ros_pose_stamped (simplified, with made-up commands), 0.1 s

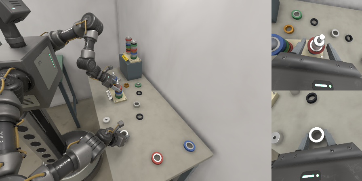R 494 -312 18, 51 49 -71, 69 -72 0, 47. L 510 23 111, 71 -2 -71, -2 -100 0, 71. Base. Camera 457 -729 667, 19 76 -62, 97 -23 1
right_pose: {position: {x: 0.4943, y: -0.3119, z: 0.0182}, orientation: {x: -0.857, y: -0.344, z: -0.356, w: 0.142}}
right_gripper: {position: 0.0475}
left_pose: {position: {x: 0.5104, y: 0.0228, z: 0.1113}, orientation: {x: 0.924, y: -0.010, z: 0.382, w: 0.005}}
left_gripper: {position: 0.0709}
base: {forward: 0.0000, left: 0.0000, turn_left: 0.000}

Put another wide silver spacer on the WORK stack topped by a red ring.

right_pose: {position: {x: 0.4945, y: -0.3119, z: 0.0180}, orientation: {x: -0.857, y: -0.344, z: -0.356, w: 0.141}}
right_gripper: {position: 0.0373}
left_pose: {position: {x: 0.5104, y: 0.0236, z: 0.1121}, orientation: {x: 0.924, y: -0.010, z: 0.382, w: 0.005}}
